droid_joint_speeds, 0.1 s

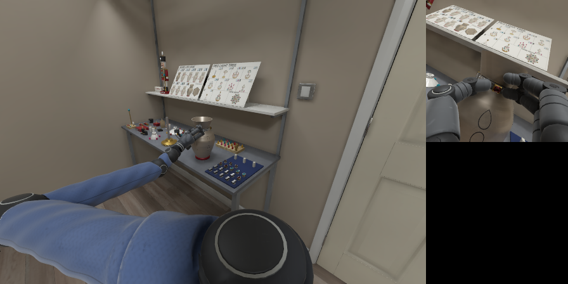R joints 82 -4 102 110 -26 -4 -10, 473 -983 971, -15 -95 27, -89 25 38, 20, tips 0 -22 159, 15 21 160, -15 21 160. Torso joints 432. Base. Head -72 22. Camera 84 -93 1284, 28 -88 -38, -95 -31 0

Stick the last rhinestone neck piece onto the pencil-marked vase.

[0.00, 0.00, 0.00, 0.00, 0.00, 0.00, 0.00, 0.86, 0.000, 0.000, 0.000, 0.000, 0.000, 0.000, 0.000, 0.000, 0.000, 0.000, 0.000, 0.000, 0.00, 0.00, 0.00]
